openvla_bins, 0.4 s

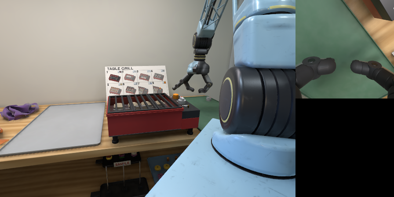R 278 -39 903, -2 95 30, -85 -18 50, 23, tips 0 -26 157, 30 122 160, 0 19 158, -30 124 158. Base. Camera 372, 0 -95 -30

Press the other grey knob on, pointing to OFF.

172 126 191 128 34 98 40 128 128 129 128 129 127 128 131 130 128 129 127 128 128 128
